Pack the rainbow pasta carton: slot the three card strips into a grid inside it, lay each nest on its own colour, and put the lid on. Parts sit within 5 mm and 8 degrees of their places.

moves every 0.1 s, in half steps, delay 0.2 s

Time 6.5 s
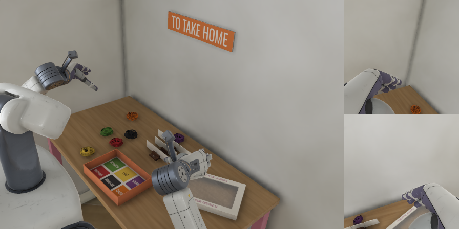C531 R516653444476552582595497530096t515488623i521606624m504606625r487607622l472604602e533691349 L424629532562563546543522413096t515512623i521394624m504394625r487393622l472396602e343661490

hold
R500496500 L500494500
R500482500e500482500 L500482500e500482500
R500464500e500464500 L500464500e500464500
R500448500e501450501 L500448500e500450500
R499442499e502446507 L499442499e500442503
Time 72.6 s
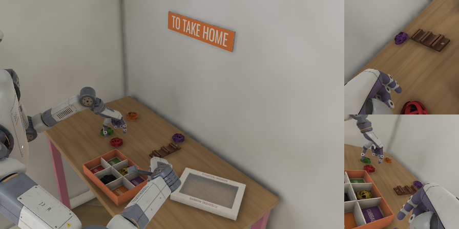C531 R486694465472591532509469595006t515532625i515562625m507543574r490540566l478539559e462650354 L440709557503600493409500459048t515496624i515410625m506456574r490460566l479461560e343696538

hold
L501500499
L501502499
L501516499
L500534500
L499550499
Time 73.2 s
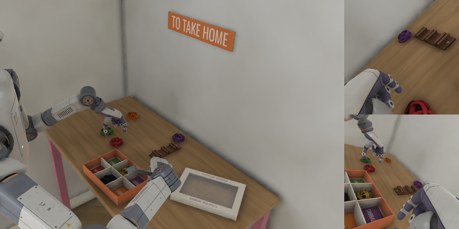C531 R486694465472591532509469595006t515532625i515562625m507543574r490540566l478539559e462650354 L440709558503600493409500458048t515496624i515410625m506456574r490460566l479461560e343696539

L499554499
L499550499501500499500e487510475
L500542500e492508479
L500526500e495504488
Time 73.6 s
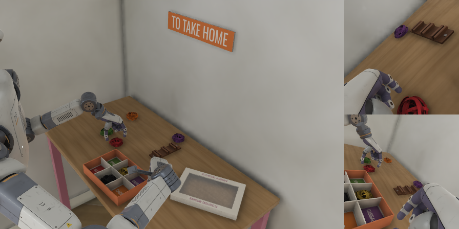C531 R486694465472591532509469595006t515532625i515562625m507543574r490540566l478539559e462650354 L439717558502600493409499458048t515496624i515410625m506456574r490460566l479461560e340697536

Le498500496
L500500500
Lt500495500i500505500
hold
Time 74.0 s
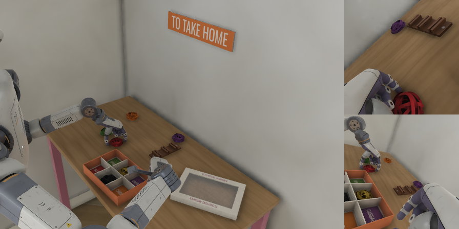C531 R486694465472591532509469595006t515532625i515562625m507543574r490540566l478539559e462650354 L439723558503600494409500458048t515496624i515410625m506456574r490460566l479461560e339698533

Li500505500
Lt500496500i500505500
Lt500499500i500502500
Lt500494500i500505500m500500498r500500498l500500498
Lm500500497r500500497
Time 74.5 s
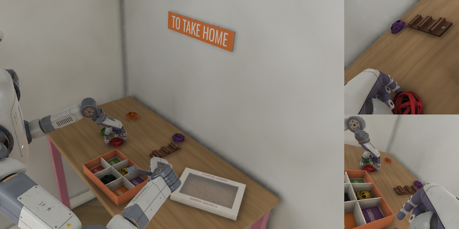C531 R486694465472591532509469595006t515532625i515562625m507543574r490540566l478539559e462650354 L439723558503600494409500458042t515493624i515416625m506456574r490460566l479461560e339698533

Lt500494500i500505500m500500497l501500497
Lt500494500i500506500m500500497r500500497
Lm500500497r500500497l500500498
Lt500494500m500500497r500500497l500500498
hold
L500492500m500500498r500499498l500499498
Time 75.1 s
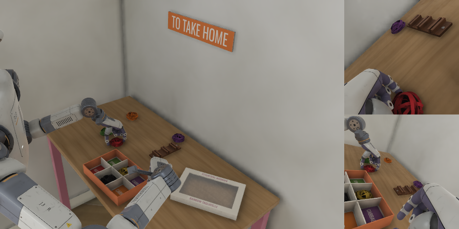C531 R486694465472591532509469595006t515532625i515562625m507543574r490540566l478539559e462650354 L439723558503600494409500458041t515492624i515416625m506456569r490460562l479461556e339698533

L500478500
L500452500500502500500
L501428499
L500424492500510500500
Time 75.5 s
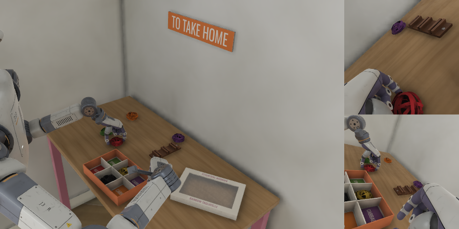C531 R486694465472591532509469595006t515532625i515562625m507543574r490540566l478539559e462650354 L439721558503600494409500458040t515492624i515417625m506456567r490459559l479460554e339698533

L496444478499524501500
L492470466499536501500
L491488462499542501500
L492498461497542500500
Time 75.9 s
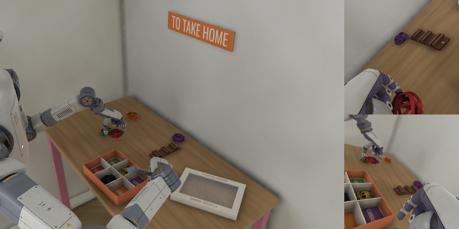C531 R486694465472591532509469595006t515532625i515562625m507543574r490540566l478539559e462650354 L439708556502600494406500465040t515492624i515416625m506456567r490459559l479460553e342695539

L494504462497540500500
L494504462497540500500
L494502462499542501500
L492502461499542501500e502490515
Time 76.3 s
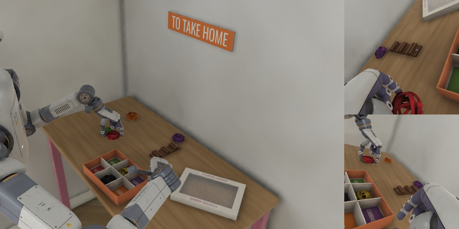C531 R486694465472591532509469595006t515532625i515562625m507543574r490540566l478539559e462650354 L438707549500600492400499492040t515492624i515416625m506456567r490459559l479460553e339692544

L492502461499542501500e505492512
L492502461497540500500e508494512
L492502464497540500500e511492515
L492502464499540501500
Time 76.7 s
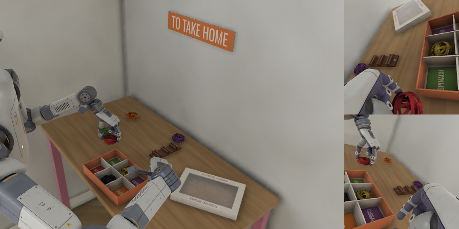C531 R486694465472591532509469595006t515532625i515562625m507543574r490540566l478539559e462650354 L436707541497600492402498521040t515492624i515416625m506456567r490459559l479460553e339690547

L494502462499542501500
L494502462499540501500
L492502461497540500500
L492502461499540501500
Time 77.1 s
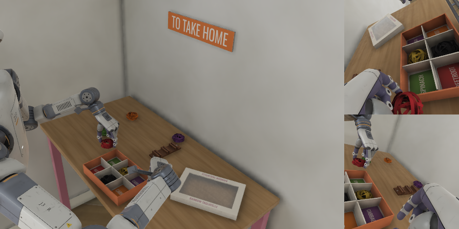C531 R486694465472591532509469595006t515532625i515562625m507543574r490540566l478539559e462650354 L434708534494600493412498547040t515492624i515416625m506456567r490459559l479460553e342688550

L492502461499542501500
L494502462499542501500
L494502462496540502500
L494500462497540500500
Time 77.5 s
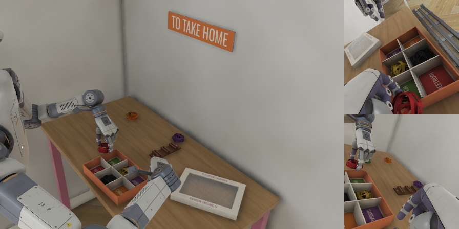C531 R486694465472591532509469595006t515532625i515562625m507543574r490540566l478539559e462650354 L433708526491599494428498570040t515492624i515416625m506456567r490459559l479460553e346687552

L492502461499542501500e534504495
L492502461499542501500
L493502459499540501500
L492502461499540501500
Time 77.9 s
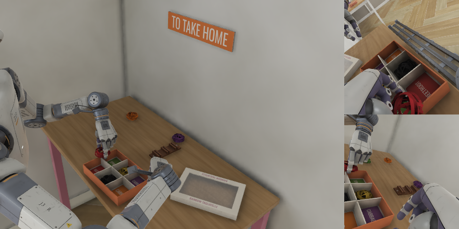C531 R486694465472591532509469595006t515532625i515562625m507543574r490540566l478539559e462650354 L431709518489599496451498587040t515492624i515416625m506456567r490459559l479460553e352687553

L492502461499540501500
L494502462497540500500e537490509
L494500462497540500500e539486513
L494500471499532501500e533488511
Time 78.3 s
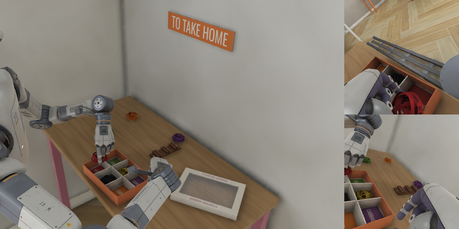C531 R486694465472591532509469595006t515532625i515562625m507543574r490540566l478539559e462650354 L429709511487599498477499597040t515492624i515416625m506456567r490459559l479460553e359688552

L496500478499524501500e526492504
L496500486499514501500e514494505
L498500493e507496504
hold
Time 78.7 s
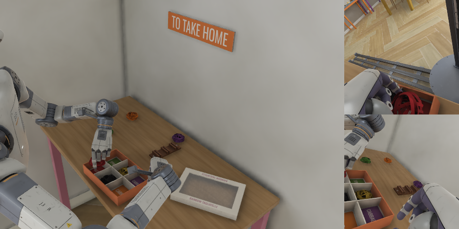C531 R486694465472591532509469595006t515532625i515562625m507543574r490540566l478539559e462650354 L428709505486599500500500600040t515492624i515416625m506456567r490459559l479460553e366685554

hold
hold
L499502501500502497500
L499506501500502494500
L499514501500502494500
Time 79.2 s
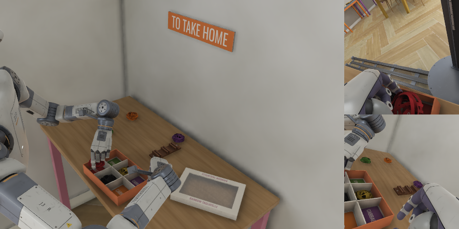C531 R486694465472591532509469595006t515532625i515562625m507543574r490540566l478539559e462650354 L428709504486599500502500600040t515492624i515416625m506456567r490459559l479460553e367685554

L500522500500502494500
L501528499
L501528499
L504520496
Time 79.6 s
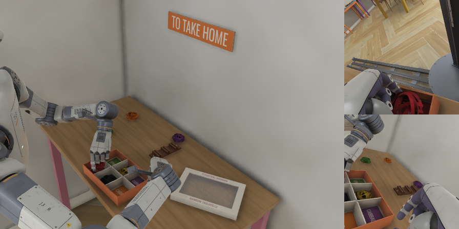C531 R486694465472591532509469595006t515532625i515562625m507543574r490540566l478539559e462650354 L428712504489599500504500600040t515492624i515416625m506456567r490459559l479460553e365685554

L505512494
L503516497
L499524501
L496530504
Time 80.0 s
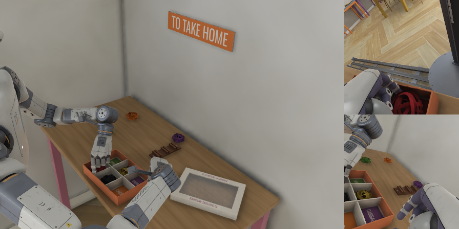C531 R486694465472591532509469595006t515532625i515562625m507543574r490540566l478539559e462650354 L429716503490599500504500600040t515492624i515416625m506456567r490459559l479460553e364686553

L497524503
L499514501
hold
hold
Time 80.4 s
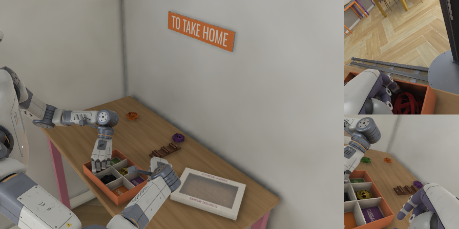C531 R486694465472591532509469595006t515532625i515562625m507543574r490540566l478539559e462650354 L428721504490599500504500600040t515492624i515417625m506456567r490459559l479460553e363687553

Lt501495500i501504500r500499500
L500502500t500498500i500501500
Lt500501500i500499500r500501500
Lt500502500i500498500r500501500
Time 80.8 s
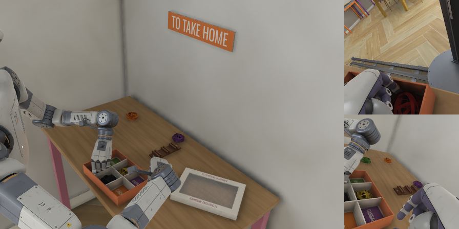C531 R486694465472591532509469595006t515532625i515562625m507543574r490540566l478539559e462650354 L428721504490599500504500600040t515492624i515416626m506456567r491459559l479460553e363687552

L500500500t500501500i500499500
L500490500t500503500i500497500
L500480500i500496500
L500468500t500501500i500496500
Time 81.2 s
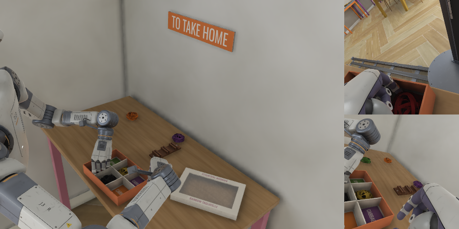C531 R486694465472591532509469595006t515532625i515562625m507543574r490540566l478539559e462650354 L428721504490599500504500600043t515494624i514415626m506456567r491459559l479460553e363687552

L500462500i500497500
L503446503500498500500
L512436508500492500500m500500502r500500502l500500502
L531452525501480501500t500501500m500500505l500501504
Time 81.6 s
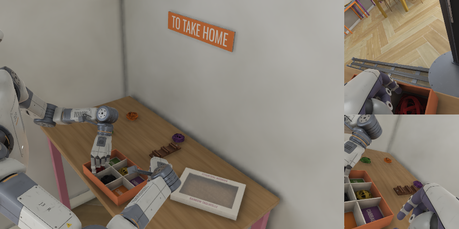C531 R486694465472591532509469595006t515532625i515562625m507543574r490540566l478539559e462650354 L428715504490599500504500600047t515495624i514411626m506456567r491459559l479460553e364686554

L552480541500468500500m500500506r500501503
L564498552500462500500r500501503l500501504
L565502553500460500500i501500500m500500503l500500502
L565502553501460499500r500500502l501500502e514500496
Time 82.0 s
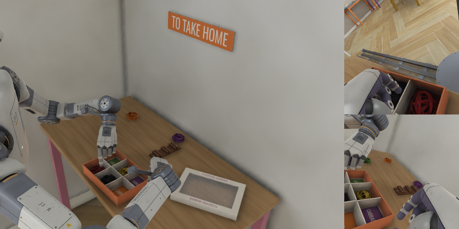C531 R486694465472591532509469595006t515532625i515562625m507543574r490540566l478539559e462650354 L436707509490599499488500599048t515496624i514410626m506456572r491460562l478461557e367683556

L564502552501460499500
L565502550501458499500r499500502
L565500550501460499500
L565502550501460499500r500499501
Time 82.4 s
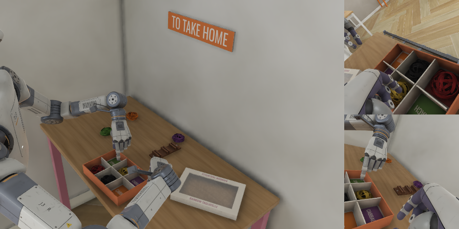C531 R486694465472591532509469595006t515532625i515562625m507543574r490540566l478539559e462650354 L448708519491599496462500592048t515496624i515411626m506457574r491460565l479461559e370683555

L564500552501460499500
L564502552501460499500
L564500552501460499500
L565502550501460499500
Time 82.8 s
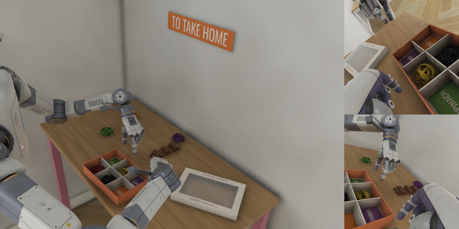C531 R486694465472591532509469595006t515532625i515562625m507543574r490540566l478539559e462650354 L461708529492600495438499579048t515496624i515411626m506457574r490460566l479461560e374682555

L565500550501460499500
L565500550501458499500
L564500552501458499500
L564502552503460500500
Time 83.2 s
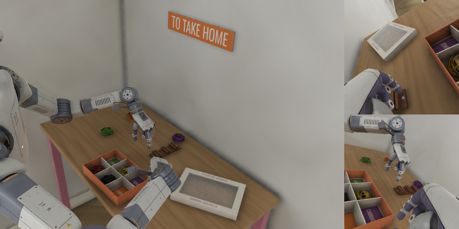C531 R486694465472591532509469595006t515532625i515562625m507543574r490540566l478539559e462650354 L474708539494600493419499559048t515496624i515411626m506457574r490460566l479461560e380681554

L564500552503460500500
L565500550501460499500
L565502550501460499500
L565502550501458499500
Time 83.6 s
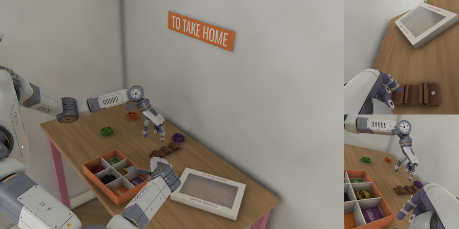C531 R486694465472591532509469595006t515532625i515562625m507543574r490540566l478539559e462650354 L487708550496600492406499534048t515496624i515411626m506457574r490460566l479461560e388678553

L562502550501460499500
L564502552503460500500
L565500550503460500500
L562500548504460498500
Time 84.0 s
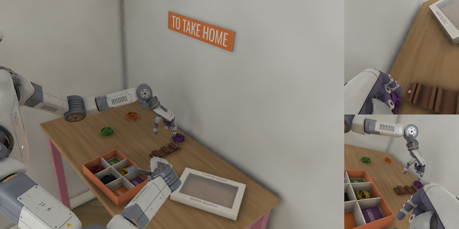C531 R486694465472591532509469595006t515532625i515562625m507543574r490540566l478539559e462650354 L500709560499600492400499507048t515496624i515411626m506457574r490460566l479461560e397674550

L556500542503464497500
L544500534501472499500
L531500525501480499500
L516502515
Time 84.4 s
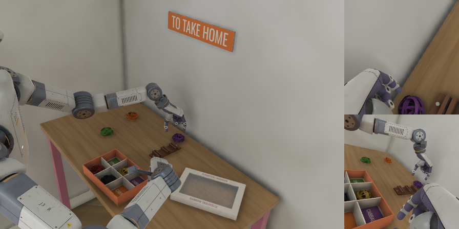C531 R486694465472591532509469595006t515532625i515562625m507543574r490540566l478539559e462650354 L512709569501600493402500481048t515496624i515411626m506457574r490460566l479461560e408668547

hold
hold
hold
hold
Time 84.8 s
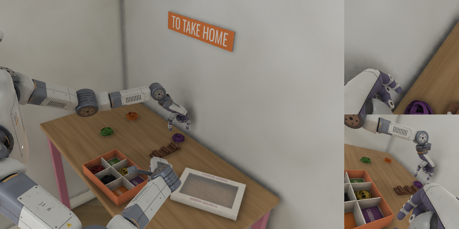C531 R486694465472591532509469595006t515532625i515562625m507543574r490540566l478539559e462650354 L515709571502600493403500475048t515496624i515411626m506457574r490460566l479461560e412664545

L500516500
L499534499
L499550499499498501500
L500554500
L500550500
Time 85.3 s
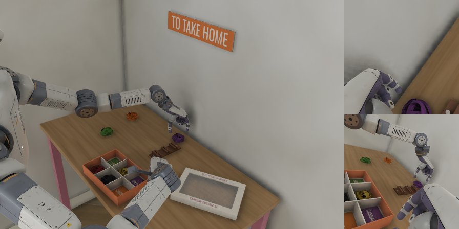C531 R486694465472591532509469595006t515532625i515562625m507543574r490540566l478539559e462650354 L515713571502600493403500475048t515496624i515411626m506457574r490460566l479461560e412664544

L501542499
L500526500
hold
hold
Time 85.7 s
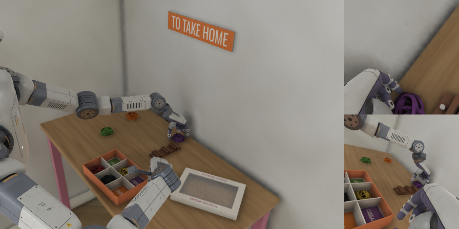C531 R486694465472591532509469595006t515532625i515562625m507543574r490540566l478539559e462650354 L515722571501600493403499475048t515496624i515411626m506457574r490460566l479461560e414665542

Lt500496500i500504500
hold
Lt500496500i500504500
Lt500496500i500504500
Lt500496500i500504500
Lt500499500i500501500
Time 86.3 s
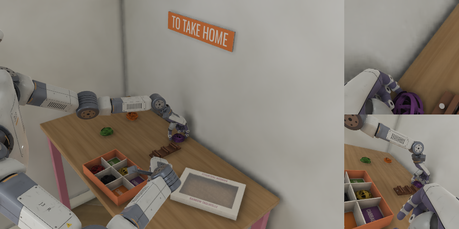C531 R486694465472591532509469595006t515532625i515562625m507543574r490540566l478539559e462650354 L515723571502600493403500475041t515492624i515415626m506457574r490460566l479461560e414665542

Lt500495500i500505500m500500498r500500498l500500498
Lm500500497r500500497
Lt500494500i500506500m500500497l500500497
Lm500500497r500500497
Lm500500497r500500497l500500498
Lm500500497l500499498
Lm500500497r499499498
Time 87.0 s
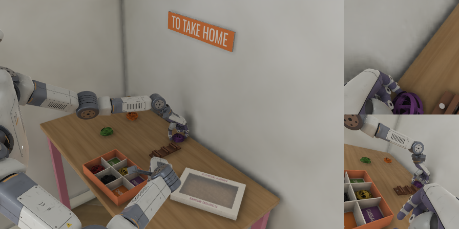C531 R486694465472591532509469595006t515532625i515562625m507543574r490540566l478539559e462650354 L515723571502600493403500475040t515491624i515416626m506456570r491460562l479461556e414665542

hold
L500492500t501495500l500499499
L500478500
L500454500
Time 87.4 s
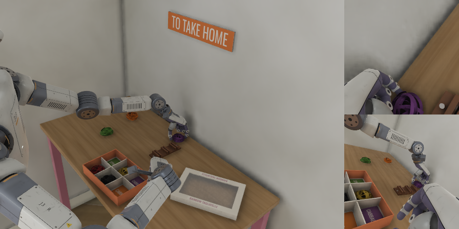C531 R486694465472591532509469595006t515532625i515562625m507543574r490540566l478539559e462650354 L515723571502600493403500475040t515491624i515416626m506456567r490459560l478460555e414665542

L499430499500502500500
L492424485501510499500
L482442463501524499500
L471470445500534500500
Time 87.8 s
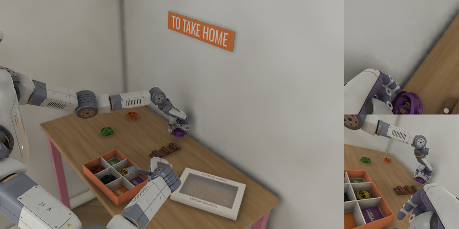C531 R486694465472591532509469595006t515532625i515562625m507543574r490540566l478539559e462650354 L515713571502600493403500475040t515491624i515416626m506456567r490459560l478459554e413665544

L468488437500540500500
L467500435500540500500
L468502437501540499500
L468504434500542500500
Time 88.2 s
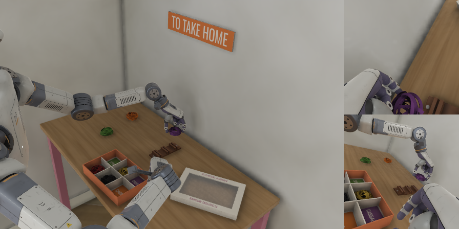C531 R486694465472591532509469595006t515532625i515562625m507543574r490540566l478539559e462650354 L509707560501600494400501498040t515491624i515416626m506456567r490459559l478459554e407669546

L468502437500542500500
L468502437500540500500
L468502437501540499500
L467504435501540499500
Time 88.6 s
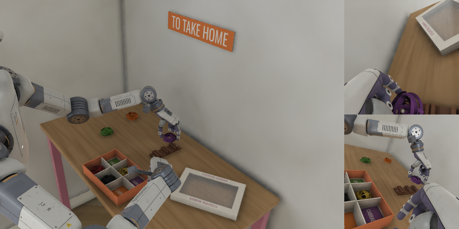C531 R486694465472591532509469595006t515532625i515562625m507543574r490540566l478539559e462650354 L503707548500600495403501526040t515491624i515416626m506456567r490459559l478459554e402674546

L468502437500540500500
L468502437500540500500
L469502435500540500500t499495500r500499499
L467504435501540499500
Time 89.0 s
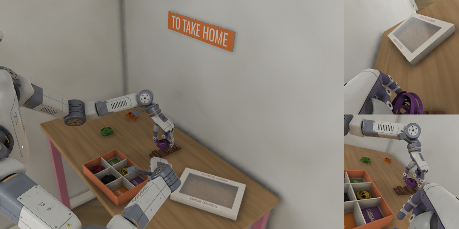C531 R486694465472591532509469595006t515532625i515562625m507543574r490540566l478539559e462650354 L496708535499600496414502551040t515491624i515416626m506456567r490459559l478459554e398677546

L467502435500542500500
L467502435500542500500
L469502435500540500500
L468502437501540499500
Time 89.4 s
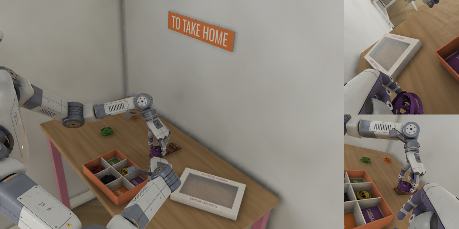C531 R486694465472591532509469595006t515532625i515562625m507543574r490540566l478539559e462650354 L490708522499600497432502573040t514491624i515416626m506456567r490458559l478459554e397679545

L467502435501540499500
L468502437501540499500
L468504434500540500500
L468502437500540500500
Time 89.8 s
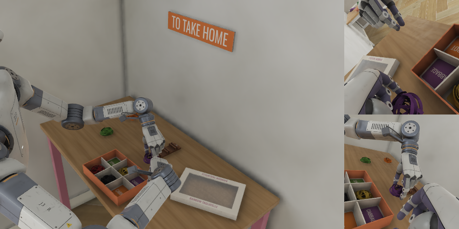C531 R486694465472591532509469595006t515532625i515562625m507543574r490540566l478539559e462650354 L483709510500600498454501589040t514491624i515416626m506456567r490458559l478459554e398680543

L468502437501540501500
L468500437503540500500
L470502438501538499500
L473502449500532500500
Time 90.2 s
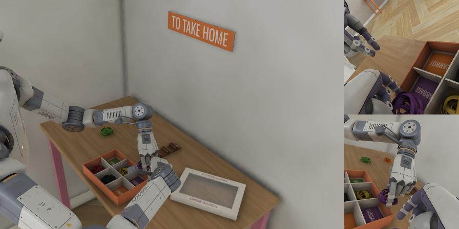C531 R486694465472591532509469595006t515532625i515562625m507543574r490540566l478539559e462650354 L477709497499600499480500598040t514491624i515416626m506456567r490458559l478459554e399681539

L481502461500524500500
L489500479500514500500
L497500492500506500500
hold
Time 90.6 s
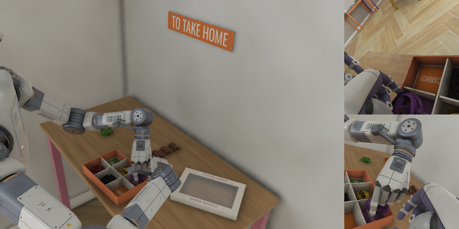C531 R486694465472591532509469595006t515532625i515562625m507543574r490540566l478539559e462650354 L472709488500600500500500600040t514491624i515416626m506456567r490458559l478459554e402682536

hold
hold
L500510500
L499522499
L499532499
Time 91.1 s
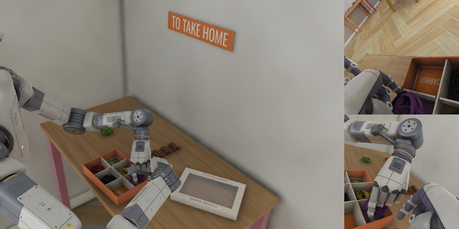C531 R486694465472591532509469595006t515532625i515562625m507543574r490540566l478539559e462650354 L472709487500600500502500600040t514491624i515416626m506456567r490458559l478459554e402682535

L499532501
L495522503t501495500
L490510502
L490502502
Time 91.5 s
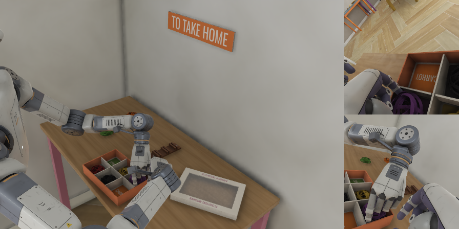C531 R486694465472591532509469595006t515532625i515562625m507543574r490540566l478539559e462650354 L472715487500600500502500600040t514491624i515416626m506456567r490458559l478459554e401683535

L495506503
L502516504
L506526503
L506528500
